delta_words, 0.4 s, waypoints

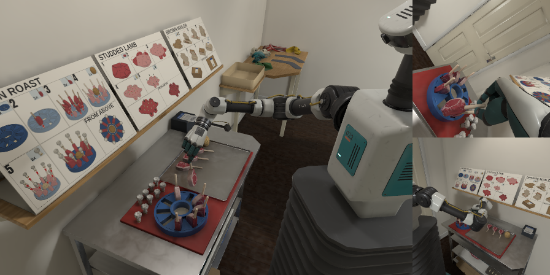R -46 683 886, -40 88 -25, -9 -31 -94, 0, tips 15 36 124, 16 56 126, 7 44 67, -10 41 60, -21 40 55. Base. Camera 884, 2 54 84, 100 -3 0

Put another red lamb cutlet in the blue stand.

R right 4 down 2 near 28 tipnear 1 cw 2 tipleft 1t501506498i500494498m500500500r500500499l500501499 B500500500
